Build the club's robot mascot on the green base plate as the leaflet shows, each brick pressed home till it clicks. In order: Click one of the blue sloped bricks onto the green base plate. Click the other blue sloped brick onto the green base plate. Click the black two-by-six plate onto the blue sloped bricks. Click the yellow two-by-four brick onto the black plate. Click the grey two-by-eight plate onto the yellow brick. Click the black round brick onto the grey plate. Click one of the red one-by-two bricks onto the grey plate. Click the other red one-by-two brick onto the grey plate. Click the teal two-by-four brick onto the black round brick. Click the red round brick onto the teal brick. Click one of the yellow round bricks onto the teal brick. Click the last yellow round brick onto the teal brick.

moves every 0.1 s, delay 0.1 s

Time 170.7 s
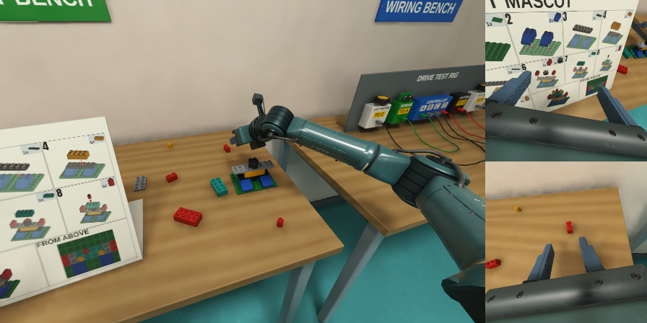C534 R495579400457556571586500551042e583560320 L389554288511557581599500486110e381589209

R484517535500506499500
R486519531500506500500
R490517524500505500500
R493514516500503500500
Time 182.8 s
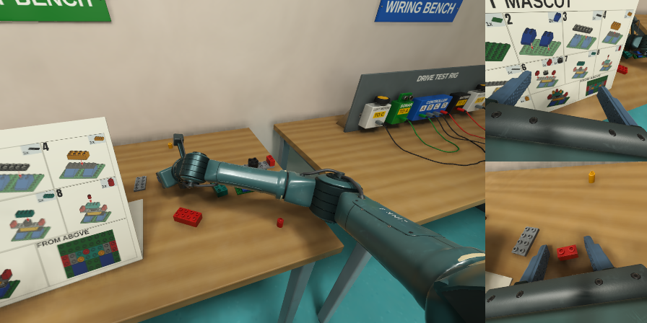C534 R442598377443555562574500568058e545572322 L389554288511557581599500486110e381589209

hold
R500500500500500500460
R500500500500500500460
R500500500500500500460
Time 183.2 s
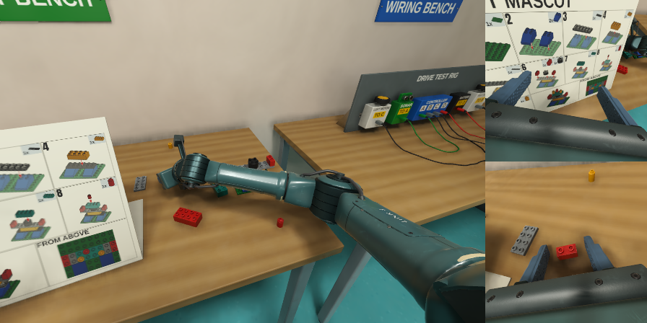C534 R442599377443555562574500568054e545572322 L389554288511557581599500486110e381589209

R500500500500500500460
R500500500500500500460
hold
hold
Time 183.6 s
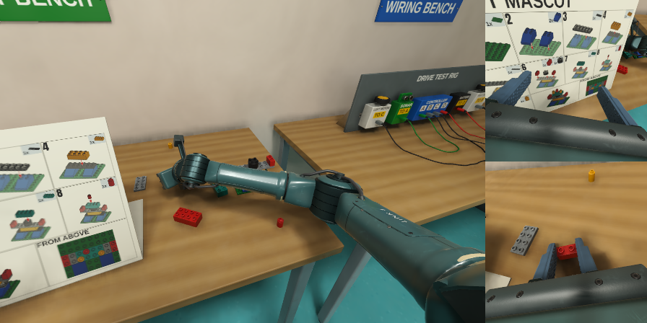C534 R442599377443555562574500568031e545572322 L389554288511557581599500486110e381589209

hold
R500489500
R501478499500499500500
R507472497500494500500
R514473495500488500500
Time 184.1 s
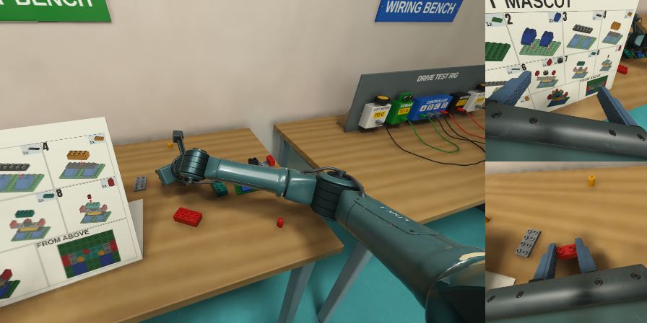C534 R442594377443555561573500568030e546570323 L389554288511557581599500486110e381589209

R523474492500484500500
R529474489500482500500
R534478487499482501500
R537483487499481501500
